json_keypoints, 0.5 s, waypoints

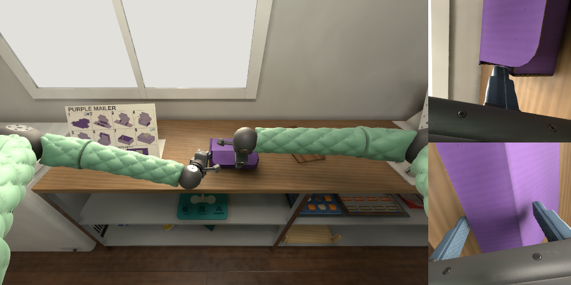R 702 -108 925, 50 0 -87, 87 -1 50, 91. L 722 27 909, 89 -30 -35, -33 12 -94, 0. Base. Head 0 40. Camera 148 0 1479, 76 0 -65, 0 -100 0
{"right": {"points": [641.6, -108.4, 1029.1, 653.8, -108.2, 897.6, 749.5, -108.8, 952.9]}, "left": {"points": [614.8, 62.7, 950.3, 718.4, 28.2, 899.5, 724.9, 25.9, 918.3]}, "base": [0.0, 0.0, 0.000], "head": [-0.001, 0.699]}

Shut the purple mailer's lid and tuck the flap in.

{"right": {"points": [652.5, -108.8, 1068.3, 664.6, -108.6, 936.8, 760.3, -109.2, 992.0]}, "left": {"points": [615.8, 63.4, 946.0, 719.3, 28.9, 894.9, 725.9, 26.6, 913.8]}, "base": [0.1, 0.0, 0.000], "head": [0.002, 0.699]}
